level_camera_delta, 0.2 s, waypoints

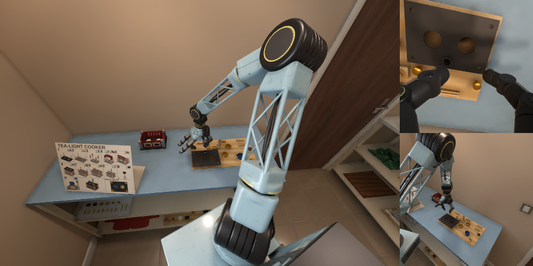R 0 737 632, 0 100 0, -97 0 -23, 48, tips 0 -37 176, 30 124 157, 0 34 178, -30 124 157. Base. Camera 1758, 0 70 71, 100 0 0

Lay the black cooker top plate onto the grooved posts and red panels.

R538511488500516499499t500500500i500500500m500500500r500499500 B500500500
